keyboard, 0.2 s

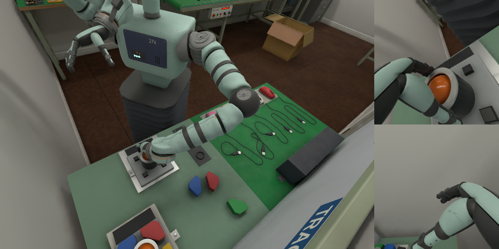R -229 282 411, 27 53 -81, -95 0 -32, 81, tips 13 -10 103, 18 89 104, 3 90 105. L -96 655 345, 1 100 0, 80 -1 -61, 81, tips 13 11 103, 18 -90 104, 4 -90 105. Base. Camera 742, 7 78 62, 100 -9 0

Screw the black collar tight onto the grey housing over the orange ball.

L> d1 f1 q22
